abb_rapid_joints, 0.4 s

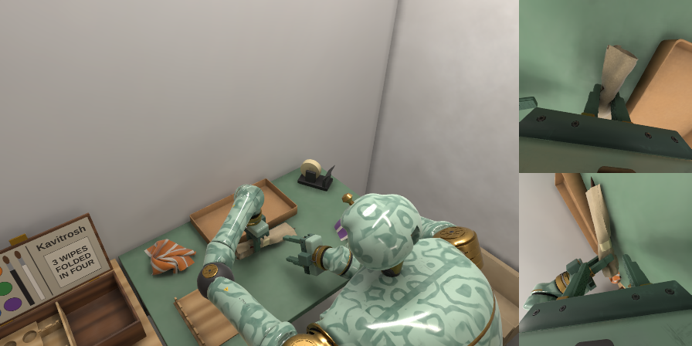R joints 73 25 -87 135 36 -120 46, 493 -24 84, 89 21 -41, -44 15 -88, 60. L joints 96 10 -79 67 120 -117 11, 598 38 46, -3 -2 -100, 100 9 -3, 19. Torso joints 201. Base. Camera -163 510 1087, 64 -43 -64, -58 -81 -4
T_ROB_R: MoveAbsJ [73.0,25.3,-87.4,135.3,35.5,-120.3,45.8], vmax, fine, tool0;
T_ROB_R: g_MoveTo 59.7;
T_ROB_L: MoveAbsJ [96.0,9.6,-79.3,67.5,119.5,-117.1,11.0], vmax, fine, tool0;
T_ROB_L: g_MoveTo 18.8;
Set_torso [200.6];
Set_base [0.0,0.0,0.0];

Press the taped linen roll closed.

T_ROB_R: MoveAbsJ [73.0,25.2,-87.4,135.3,35.5,-120.4,45.8], vmax, fine, tool0;
T_ROB_L: MoveAbsJ [94.4,10.2,-79.4,69.4,115.4,-114.9,10.1], vmax, fine, tool0;
T_ROB_L: g_MoveTo 16.8;
Set_base [0.1,0.0,0.0];
